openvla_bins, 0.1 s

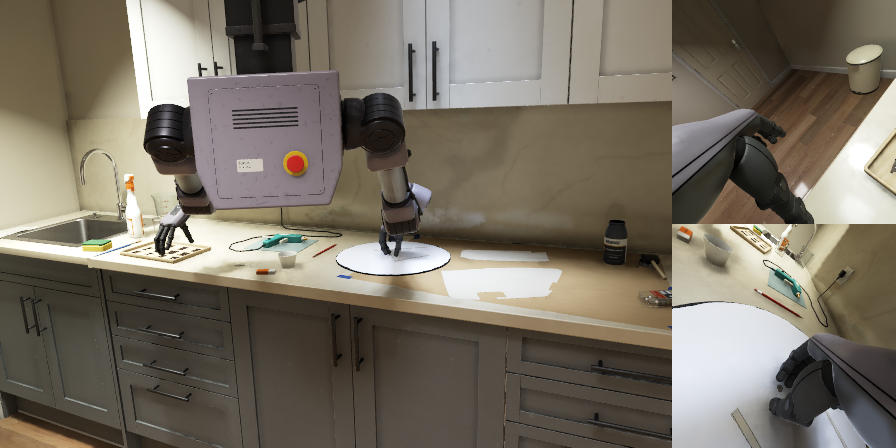R 189 93 1813, 5 97 23, -69 -13 71, 23, tips 15 28 124, 22 66 125, 5 66 125, -11 40 66, -27 38 59. L -530 69 1757, 5 95 31, 71 -25 66, 96, tips 15 12 123, 26 -105 124, 5 -106 125, -16 -106 122, -40 -102 103. Base. Camera 536, -5 -97 -23

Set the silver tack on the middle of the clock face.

128 127 128 128 128 128 63 128 128 128 128 128 128 128 128 128 128 128 128 128 128 128 128 128 128 128 128 128 255 128 128 128 128 128 128 128 128 128 128 128 128 128 128 128 128 128 128
